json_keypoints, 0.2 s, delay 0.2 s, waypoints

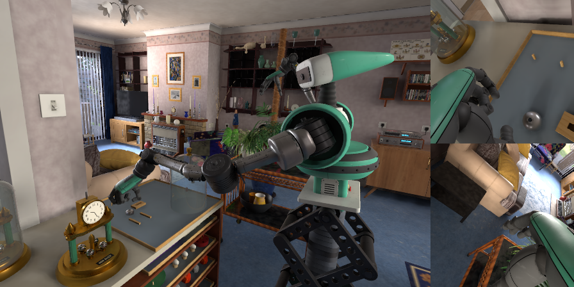R 380 -426 1322, -1 -1 -100, 100 -1 -1, 96, tips 15 -12 123, 21 106 124, 4 106 125, -13 107 122, -28 104 102. L 670 384 874, 6 -7 -100, -55 -84 3, 27, tips 16 -18 106, 16 -75 108, 6 -43 74, -10 -40 66, -21 -39 60. Base. Camera -65 957 1332, 49 -84 -22, -86 -51 4
{"right": {"points": [380.6, -425.0, 1442.3, 321.9, -425.6, 1322.6, 437.9, -427.0, 1322.0], "thumb": [15.0, -12.1, 123.1], "index": [21.1, 105.7, 124.2], "middle": [4.0, 106.3, 125.3], "ring": [-12.5, 106.7, 121.6], "little": [-28.1, 104.4, 102.2]}, "left": {"points": [663.0, 392.8, 993.3, 657.4, 365.0, 874.4, 683.1, 404.0, 873.2], "thumb": [16.1, -17.7, 106.4], "index": [16.2, -75.4, 107.8], "middle": [5.9, -43.3, 74.0], "ring": [-9.8, -40.1, 66.4], "little": [-20.7, -38.9, 59.7]}, "base": [0.0, 0.0, 0.000]}

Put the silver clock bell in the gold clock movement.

{"right": {"points": [380.0, -425.4, 1442.5, 322.0, -424.9, 1322.5, 437.9, -427.8, 1322.5], "thumb": [14.9, -12.0, 123.1]}, "left": {"points": [669.5, 368.0, 961.0, 665.6, 341.5, 841.7, 694.6, 378.6, 841.8], "thumb": [16.0, -17.1, 107.0], "index": [16.3, -75.0, 107.5], "middle": [5.9, -43.3, 74.6], "ring": [-9.9, -40.5, 65.9], "little": [-21.2, -38.9, 59.8]}}
